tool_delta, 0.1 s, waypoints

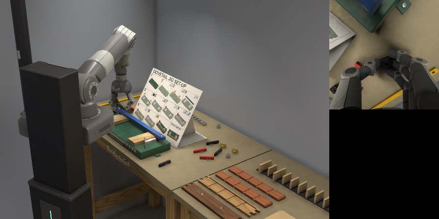R -233 1028 2345, 0 100 0, -97 0 24, 30, tips 0 -22 174, 30 18 176, 0 31 179, -30 18 176. Base. Camera 1053, 0 40 91, 100 0 0

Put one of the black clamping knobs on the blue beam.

R500500488500500500485t500504500i500501501m500487497r500501501 B500500500
